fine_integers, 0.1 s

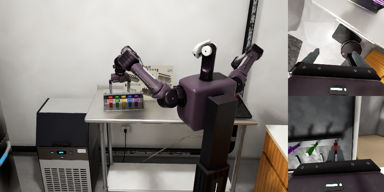R 365 -595 116, 0 0 -100, -45 -89 0, 6. L 433 356 289, 2 5 -100, -4 -100 -5, 110. Base. Camera -1215 944 1067, 82 -38 -42, -42 -91 0
36453,-59541,11582,30539,-7271,68,626,43289,35623,28886,-30941,650,-248,11000,0,0,0

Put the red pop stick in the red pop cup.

36203,-59609,13195,30513,-7339,-67,0,43341,35575,28853,-30939,649,-240,11000,-6,4,-1
